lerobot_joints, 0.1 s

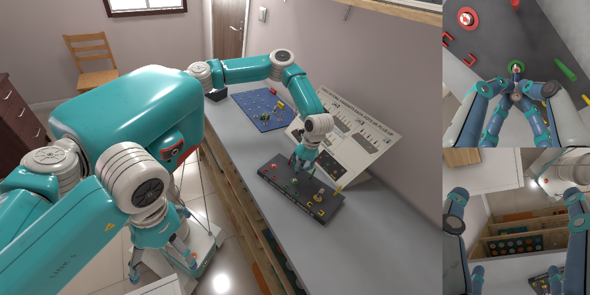R joints 82 69 -43 124 114 -109 -12, 339 -247 323, 0 0 -100, 0 100 0, 126, tips 0 -73 123, 72 0 123, 0 72 123, -72 0 123. L joints 87 63 -92 92 -81 72 122, 504 299 122, 0 0 -100, 23 97 0, 10, tips 0 12 123, 12 0 123, 0 -12 123, -12 0 123. Torso joints 425. Base. Camera 516 -326 745, -37 61 -70, 85 53 2
{"right_j1.pos": 81.7, "right_j2.pos": 69.5, "right_j3.pos": -42.6, "right_j4.pos": 124.1, "right_j5.pos": 113.6, "right_j6.pos": -108.9, "right_j7.pos": -12.0, "right_grip.pos": 100, "right_thumb_x.pos": 0.0, "right_thumb_y.pos": -72.6, "right_thumb_z.pos": 123.2, "right_index_x.pos": 72.4, "right_index_y.pos": 0.0, "right_index_z.pos": 123.3, "right_middle_x.pos": 0.0, "right_middle_y.pos": 72.4, "right_middle_z.pos": 123.3, "right_ring_x.pos": -72.4, "right_ring_y.pos": 0.0, "right_ring_z.pos": 123.3, "left_j1.pos": 86.8, "left_j2.pos": 62.6, "left_j3.pos": -91.8, "left_j4.pos": 91.9, "left_j5.pos": -81.2, "left_j6.pos": 72.5, "left_j7.pos": 121.8, "left_grip.pos": 8, "left_thumb_x.pos": 0.0, "left_thumb_y.pos": 11.9, "left_thumb_z.pos": 123.4, "left_index_x.pos": 11.8, "left_index_y.pos": 0.0, "left_index_z.pos": 123.4, "left_middle_x.pos": 0.0, "left_middle_y.pos": -11.7, "left_middle_z.pos": 123.4, "left_ring_x.pos": -11.8, "left_ring_y.pos": 0.0, "left_ring_z.pos": 123.4, "t1.pos": 425.0, "forward.pos": 0.0, "left.pos": 0.0, "turn_left.pos": 0.0}

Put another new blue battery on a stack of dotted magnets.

{"right_j1.pos": 81.7, "right_j2.pos": 69.5, "right_j3.pos": -42.6, "right_j4.pos": 124.1, "right_j5.pos": 113.6, "right_j6.pos": -108.9, "right_j7.pos": -12.0, "right_grip.pos": 100, "right_thumb_x.pos": 0.0, "right_thumb_y.pos": -72.5, "right_thumb_z.pos": 123.2, "right_index_x.pos": 72.3, "right_index_y.pos": 0.0, "right_index_z.pos": 123.3, "right_middle_x.pos": 0.0, "right_middle_y.pos": 72.3, "right_middle_z.pos": 123.3, "right_ring_x.pos": -72.3, "right_ring_y.pos": 0.0, "right_ring_z.pos": 123.3, "left_j1.pos": 86.6, "left_j2.pos": 61.6, "left_j3.pos": -91.8, "left_j4.pos": 91.3, "left_j5.pos": -81.5, "left_j6.pos": 72.0, "left_j7.pos": 122.1, "left_grip.pos": 0, "left_thumb_x.pos": 0.0, "left_thumb_y.pos": 7.3, "left_thumb_z.pos": 121.2, "left_index_x.pos": 4.4, "left_index_y.pos": 0.0, "left_index_z.pos": 120.1, "left_middle_x.pos": 0.0, "left_middle_y.pos": -4.9, "left_middle_z.pos": 119.9, "left_ring_x.pos": -3.9, "left_ring_y.pos": 0.0, "left_ring_z.pos": 120.0, "t1.pos": 425.0, "forward.pos": -0.2, "left.pos": 0.0, "turn_left.pos": 0.0}
